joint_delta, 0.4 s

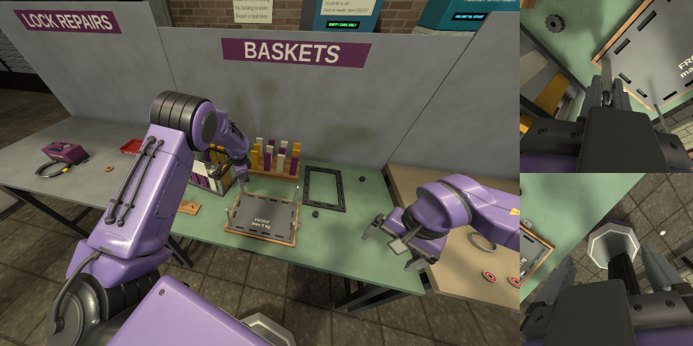R joints 141 44 45 120 95 83 -126, 425 -178 1054, 0 0 -100, -36 -93 0, 94. L joints 127 5 -11 84 21 -50 -49, 560 348 919, 0 0 -100, -71 -71 0, 17. Torso joints 787. Base. Camera 123 36 1505, 63 31 -71, 45 -90 0

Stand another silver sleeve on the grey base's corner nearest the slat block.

L501500500501500500500515
